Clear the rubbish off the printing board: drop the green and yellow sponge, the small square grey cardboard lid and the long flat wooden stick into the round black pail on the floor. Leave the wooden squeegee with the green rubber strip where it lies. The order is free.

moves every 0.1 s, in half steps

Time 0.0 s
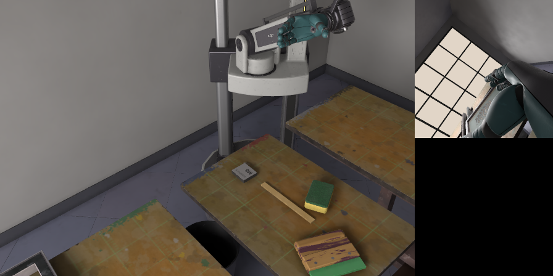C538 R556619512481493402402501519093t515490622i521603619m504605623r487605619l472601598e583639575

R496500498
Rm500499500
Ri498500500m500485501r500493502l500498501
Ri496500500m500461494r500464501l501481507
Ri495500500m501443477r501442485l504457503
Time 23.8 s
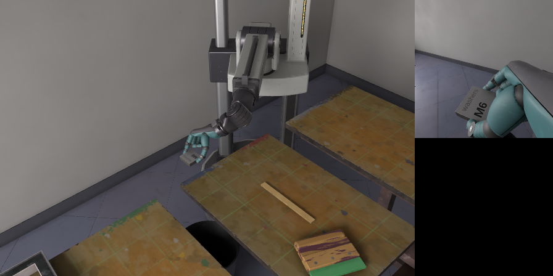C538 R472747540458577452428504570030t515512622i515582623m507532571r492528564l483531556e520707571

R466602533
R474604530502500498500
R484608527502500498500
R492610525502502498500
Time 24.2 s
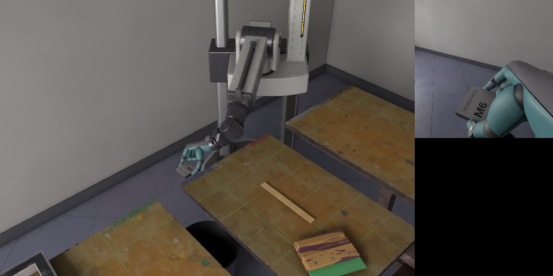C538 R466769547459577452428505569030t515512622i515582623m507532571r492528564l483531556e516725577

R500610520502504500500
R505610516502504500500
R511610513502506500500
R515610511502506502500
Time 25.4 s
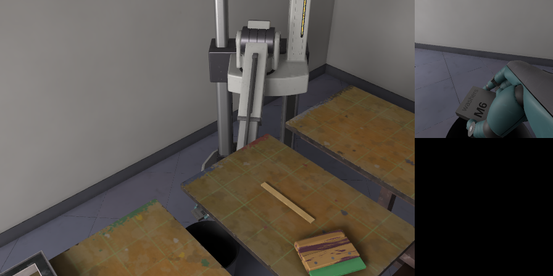C538 R476839554451577459437501578030t515512622i515582623m507532571r492528564l483531556e524786572

R514600501502506500500
R512588501502506500500
R508570501502504498500
R506554502502504498500
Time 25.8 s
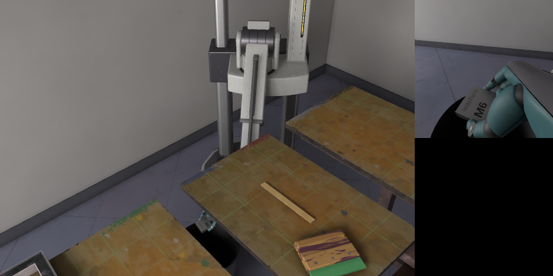C538 R478856554449577462440500580030t515512622i515582623m507532571r492528564l483531556e526804569

R504538502
R502526500
hold
R500504498
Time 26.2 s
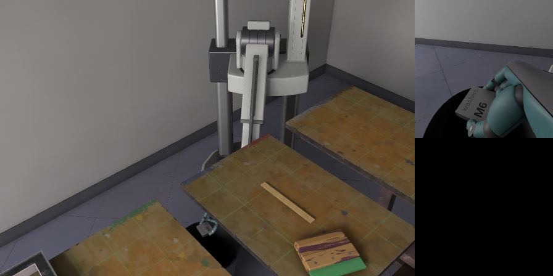C538 R479864554449577463441500581030t515512622i515582623m507532571r492528564l483531556e526809569

hold
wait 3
Rt502512499i501489500m500500499l500500501
Rt501505500i501498500m500500502
Rt500494502i500510499m500501508r500500503l500500502
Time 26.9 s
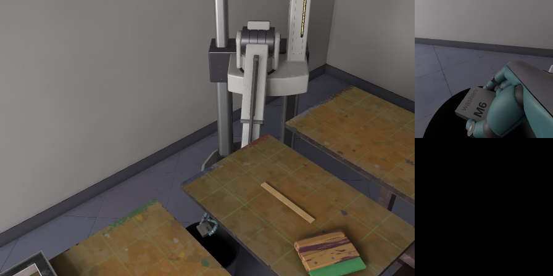C538 R479864554449578463441500581031t516512622i515584623m507532572r492528564l483531556e526809568

Rt499482501i501517497m500503513r499502509l500500505
Rt499482500i500518496m499503513r499501508l500501508
Rm499503508r499502509l499501507
Rt500492498m500502504r500502506l499501507
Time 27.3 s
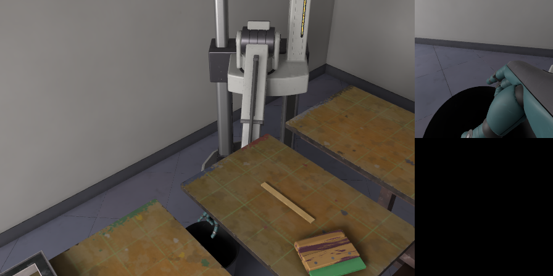C538 R479864554449578463441500581060t515494623i515602619m506536586r491530575l482531565e526809568

Rt500495499l500501506
Rm500500501r500501502l500501505
hold
hold
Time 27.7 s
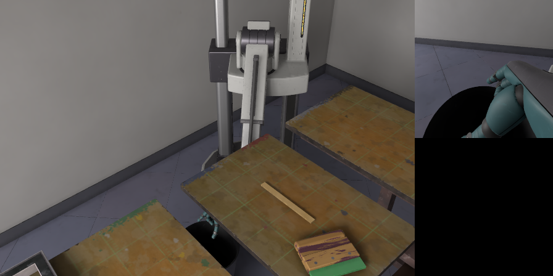C538 R479864554449578463441500581065t515490622i515603619m506536587r491532578l482532570e526809568

R498484500500498500500t500504500i500497501
R496466498500496500500t500507500i500494502
R494446494500494500500t500510500i500491503
R491430493500492500500t500511500i500490503
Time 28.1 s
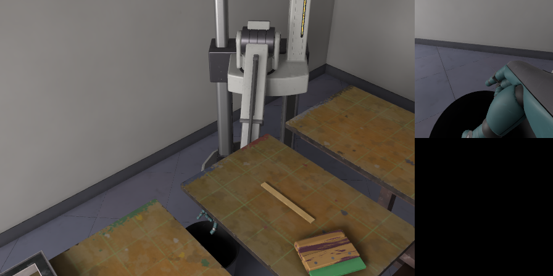C538 R478855553450578461438500579052t515498622i515596621m506536587r491532578l482532570e525803570

R487412491498488498500t500510496i500490497
R485398487498486498500t500511489i500490490
R483392485498486500500t500509487i500490485
R481392483498486500500t501509489i501490487
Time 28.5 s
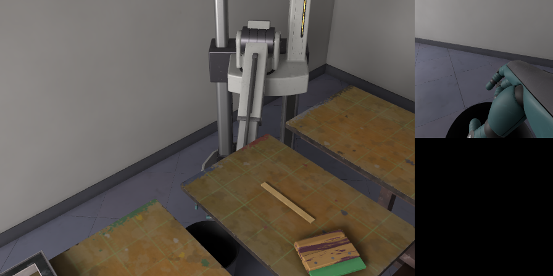C538 R475837551455578457432501573033t515511613i515583613m506536587r491532578l482532570e523784573

R478394482498484500500t501509493i502490493
R478394482500484500500t501509495i501494497
R478394480500486500500t500505498i500498499
R478394478498486500500t500504498i500497499
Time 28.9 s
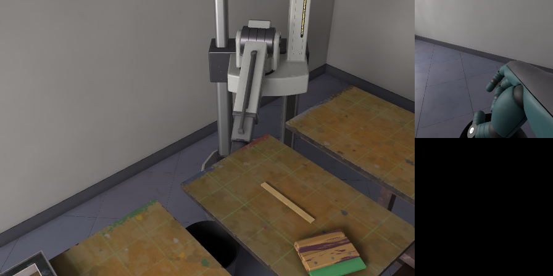C538 R471812547461578451424502565019t516521605i517575605m506536587r491532578l482532570e519763576

R478394476498486500500t500502500i500496499r500499499
R478394476498484500500t501509498i502489496m500499497r500499496l501500498
R480394476498484500500t501501499i500499500m500501500r500500499l500500501
R480394474498484500500t501505498i501496499m500500499r500500499l501500500
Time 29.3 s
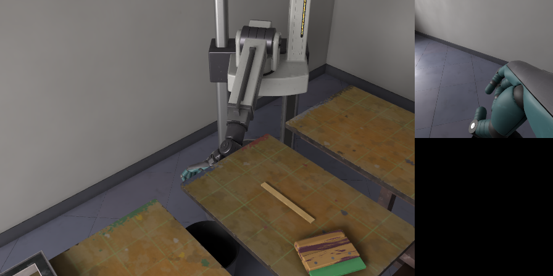C538 R467789542467578447417503556011t517526604i518568604m506536585r491531577l482532569e515743577

R484396471498484498500t500497500i499504502m500501502r500500501l500500502
R486396469500484498500
R489394469500484500500
R493394464500484500500
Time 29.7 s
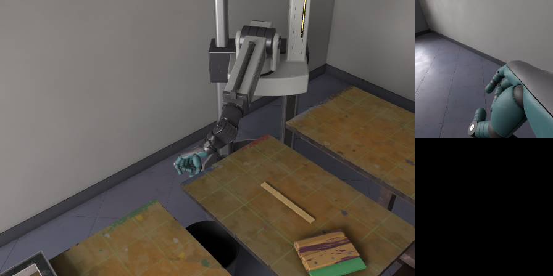C538 R465767536475579444411504546014t517524604i517571605m506537587r491531578l482532570e512725577

R499396462500482500500
R503398462500480500500
R511398461500480502500
R517398461498478502500
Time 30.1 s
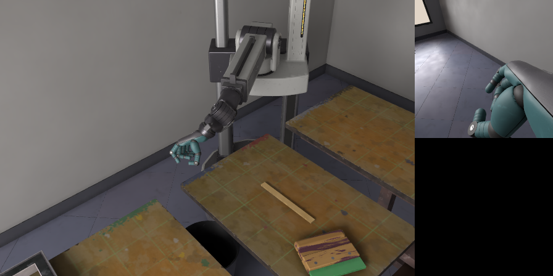C538 R466745529482579442406504533015t517524604i517571605m506537587r491531578l482532570e510707575

R527402460498476500500
R537406459498474500500
R551414456498472502500
R562426451498472502500
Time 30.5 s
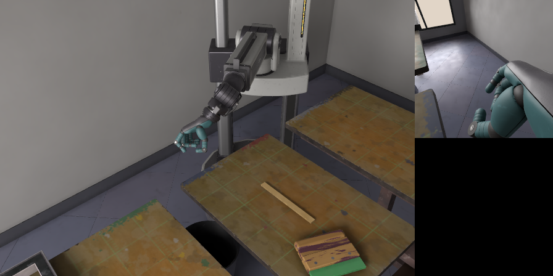C538 R475726521493579439401503515015t517524604i517571605m506537587r491531578l482532570e513691574

R572442446498472502500
R578454442498472502500
R583468439498472500500
R585478437500472500500
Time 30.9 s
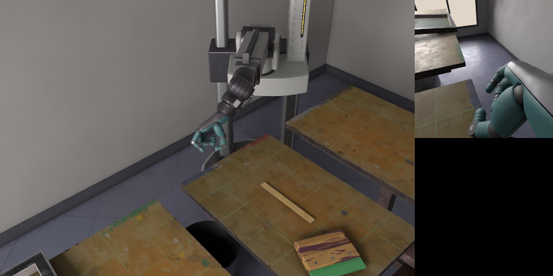C538 R493717509504579439400502496015t517524604i517571605m506537587r491531578l482532570e522684569

R587484435500474502500
R589490435500474502500
R589496435502474502500
R587502435502474502500
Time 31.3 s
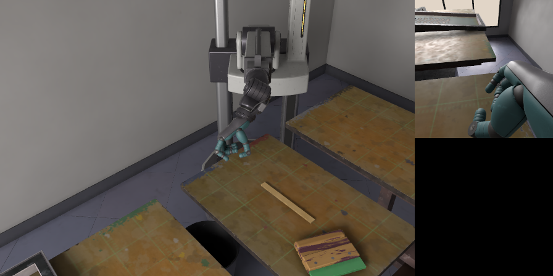C538 R512715495514580441403500477015t517524604i517571605m506537587r491531578l482532570e532681559

R587508435504474502500
R587514435506474502500
R585522435506474502500
R581530437506474502500
